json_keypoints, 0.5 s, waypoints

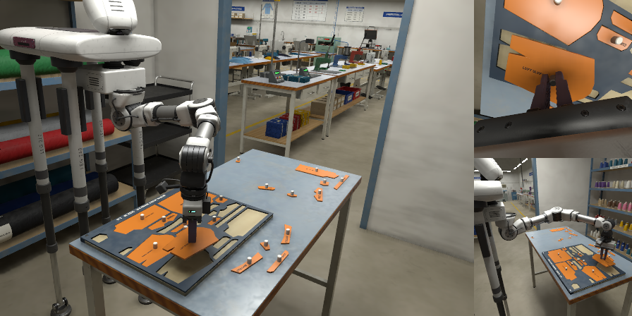R 790 -293 78, -1 0 -100, -58 81 1, 11. Base. Camera 1305 -954 622, -48 81 -35, 85 53 6
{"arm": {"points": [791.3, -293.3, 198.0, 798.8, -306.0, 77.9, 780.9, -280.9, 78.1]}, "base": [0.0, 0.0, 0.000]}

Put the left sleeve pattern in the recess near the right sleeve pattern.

{"arm": {"points": [799.3, -326.6, 171.9, 804.6, -335.1, 51.9, 793.0, -318.8, 51.9]}, "base": [0.0, -0.1, 0.000]}
